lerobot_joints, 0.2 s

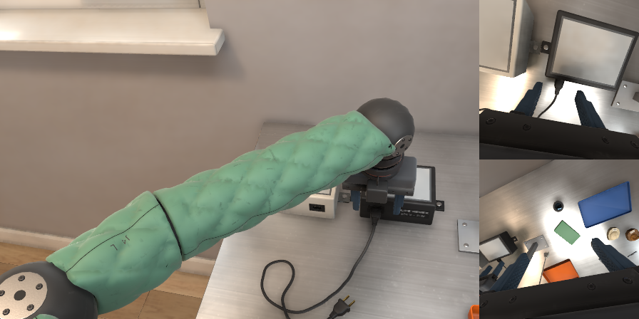R joints 108 6 -90 68 -74 98 -116, 847 172 1039, 0 0 -100, 0 -100 0, 110. L joints 120 71 -122 109 91 -77 45, 727 498 830, 15 2 -99, 15 -99 0, 58. Torso joints 456. Camera 163 407 1510, 61 38 -69, 40 -90 -14
{"right_j1.pos": 108.2, "right_j2.pos": 5.7, "right_j3.pos": -90.1, "right_j4.pos": 68.3, "right_j5.pos": -74.1, "right_j6.pos": 97.9, "right_j7.pos": -116.3, "right_grip.pos": 100, "left_j1.pos": 120.1, "left_j2.pos": 71.1, "left_j3.pos": -121.8, "left_j4.pos": 109.1, "left_j5.pos": 91.4, "left_j6.pos": -77.4, "left_j7.pos": 44.7, "left_grip.pos": 52, "t1.pos": 456.3}

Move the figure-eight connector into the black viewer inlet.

{"right_j1.pos": 108.2, "right_j2.pos": 5.7, "right_j3.pos": -90.1, "right_j4.pos": 68.3, "right_j5.pos": -74.1, "right_j6.pos": 97.9, "right_j7.pos": -116.3, "right_grip.pos": 100, "left_j1.pos": 122.1, "left_j2.pos": 71.6, "left_j3.pos": -119.3, "left_j4.pos": 109.3, "left_j5.pos": 93.3, "left_j6.pos": -81.7, "left_j7.pos": 44.3, "left_grip.pos": 56, "t1.pos": 456.2}
